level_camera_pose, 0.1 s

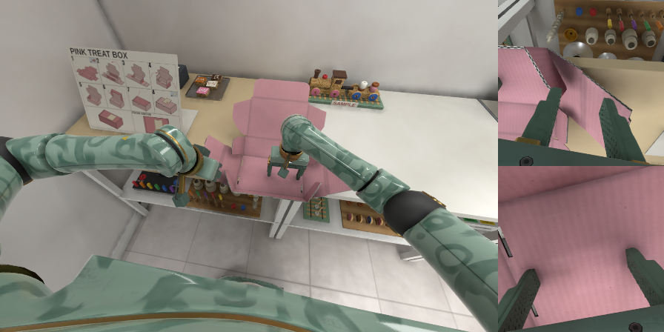R 122 536 335, 0 100 0, -99 0 14, 89. L -112 438 282, 16 91 38, -93 1 37, 40. Base. Head 10 55. Camera 1331, 0 82 57, 100 0 0
R530634334500600500401500514089 L472609321516591538407501537040 B500500500 E500500

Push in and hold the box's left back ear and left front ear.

R531637334501600499401501514090 L476608325517595524422498563062
